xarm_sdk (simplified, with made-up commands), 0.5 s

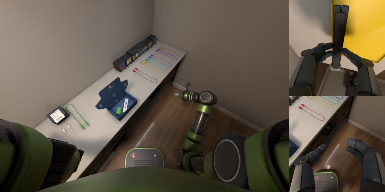R 529 -270 1094, 67 0 -74, 2 -100 3, 50, tips 0 -34 146, 12 33 147, -12 33 146. L 101 724 902, -5 31 -95, -62 -75 -21, 20, tips 0 20 144, 12 -18 146, -12 -17 146. Base. Head 0 58. Camera 101 0 1739, 53 0 -85, 0 -100 0
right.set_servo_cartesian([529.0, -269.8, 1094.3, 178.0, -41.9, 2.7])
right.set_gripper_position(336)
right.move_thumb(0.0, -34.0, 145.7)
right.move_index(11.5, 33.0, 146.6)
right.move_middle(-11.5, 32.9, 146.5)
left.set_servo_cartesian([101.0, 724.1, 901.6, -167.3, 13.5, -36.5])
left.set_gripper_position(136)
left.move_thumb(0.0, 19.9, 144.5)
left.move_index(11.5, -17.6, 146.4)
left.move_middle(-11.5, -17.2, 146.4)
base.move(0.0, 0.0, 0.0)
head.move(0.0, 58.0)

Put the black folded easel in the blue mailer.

right.set_servo_cartesian([529.1, -268.2, 1094.5, 178.1, -41.9, 2.7])
right.set_gripper_position(338)
right.move_thumb(0.0, -33.7, 145.8)
right.move_index(11.5, 33.2, 146.5)
right.move_middle(-11.5, 33.4, 146.5)
left.set_servo_cartesian([115.6, 708.6, 906.2, -163.4, 14.9, -34.5])
left.set_gripper_position(38)
left.move_thumb(0.0, 6.0, 139.4)
left.move_index(11.5, -5.8, 142.4)
left.move_middle(-11.5, -4.5, 141.7)
base.move(-0.1, 0.0, 0.0)
head.move(0.1, 57.9)
